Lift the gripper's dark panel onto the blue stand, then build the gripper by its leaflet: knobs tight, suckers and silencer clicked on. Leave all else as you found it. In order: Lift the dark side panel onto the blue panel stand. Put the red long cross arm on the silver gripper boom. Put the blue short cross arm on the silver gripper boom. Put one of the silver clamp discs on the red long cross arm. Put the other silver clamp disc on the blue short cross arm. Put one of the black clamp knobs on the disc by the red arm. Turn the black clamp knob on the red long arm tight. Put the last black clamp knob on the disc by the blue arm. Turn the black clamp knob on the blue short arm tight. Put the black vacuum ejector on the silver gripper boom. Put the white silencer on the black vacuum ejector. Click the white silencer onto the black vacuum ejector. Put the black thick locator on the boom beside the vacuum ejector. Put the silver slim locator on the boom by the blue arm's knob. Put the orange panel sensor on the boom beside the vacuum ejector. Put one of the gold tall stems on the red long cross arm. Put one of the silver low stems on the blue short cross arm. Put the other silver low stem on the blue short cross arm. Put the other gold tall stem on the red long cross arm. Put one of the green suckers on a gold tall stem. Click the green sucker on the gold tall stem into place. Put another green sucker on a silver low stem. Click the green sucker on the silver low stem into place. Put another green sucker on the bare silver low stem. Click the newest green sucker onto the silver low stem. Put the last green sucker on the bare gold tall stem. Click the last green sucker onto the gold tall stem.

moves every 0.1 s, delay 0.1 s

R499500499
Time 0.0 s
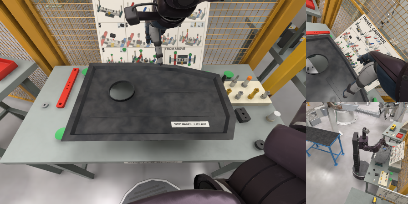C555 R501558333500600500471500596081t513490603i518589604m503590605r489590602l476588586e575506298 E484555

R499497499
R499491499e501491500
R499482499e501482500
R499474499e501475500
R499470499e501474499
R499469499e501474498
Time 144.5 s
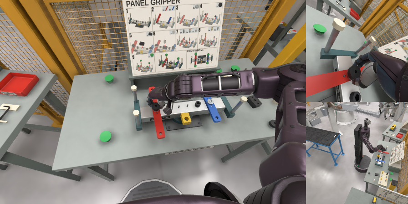C555 R503627333500600500420500560025t504520603i522557605m507558605r491536547l482535543e584562304 E492555

R500499500500514500500
R500499501500524500500i496483494m500484493
R500499501500521500500
R500499500501512500500
R500499500
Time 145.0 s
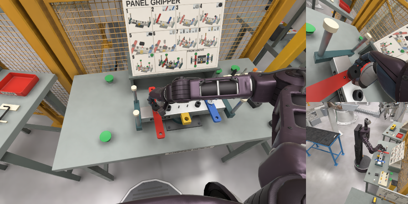C555 R503627333500600500432500574025t504520603i521558605m505558605r491536547l482535543e584565304 E492555

Ri495482494m499483493
hold
R500499500500509499500
R500499500499521499500
R500499500500524500500
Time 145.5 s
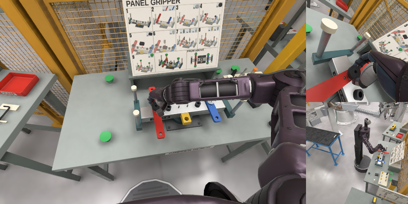C555 R504627333500600501437499578025t504520603i521558605m506558605r491536547l482535543e583566304 E492555

R500499499500516500500
R501499499
hold
R501499500500503499500
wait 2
Rt516527492i497486496m498487495
Rt507509499i499495499m499495499
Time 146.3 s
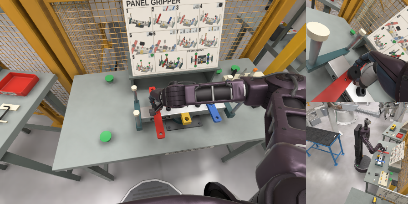C555 R504627333500600501454499589025t502520603i521557605m506558605r491536547l482535543e581569305 E492555

Rt500499500i500501500m500501500
Rt498496500i500503500m501507501
R497499497t498494499i500504499m501508500
Rt504485500i500514500m501515500r500500503l500500502
Rt507489501i499511500m500510500r500499503l500499503
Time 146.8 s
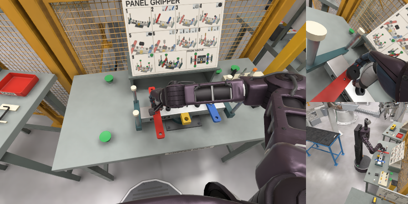C555 R504627333500600501456499590031t502517603i521561605m505561605r491536547l482535543e581569305 E492555

Rt508494501i499506500r500498506l501498505
Rt506500501r500499504l500499503
Rr500500503
Rt502501500r500500502l500500501
R499499499l501500501
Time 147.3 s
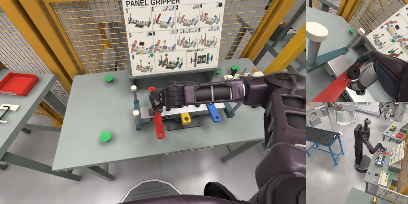C555 R504627333500600501456500590051t511507604i520571605m505571605r491534553l481533547e581569305 E492555

Rr500500502l501500501
Rl500500501
R499496499l500500501
R499480500l500500501
R499465500e504479503
R499470499e503480503
